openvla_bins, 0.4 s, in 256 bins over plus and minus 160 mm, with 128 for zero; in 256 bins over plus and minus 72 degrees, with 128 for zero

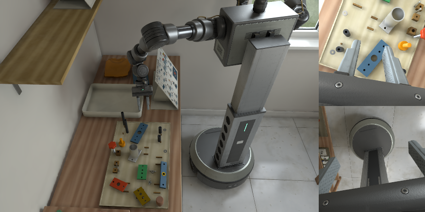R 538 -553 1698, 2 68 73, 98 -16 12, 110. L -87 10 1360, 7 96 27, -99 9 -6, 36. Base. Camera 2063, -2 -68 -73

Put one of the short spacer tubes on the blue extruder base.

128 128 128 128 128 128 255 174 132 95 113 115 108 84 128 128 128
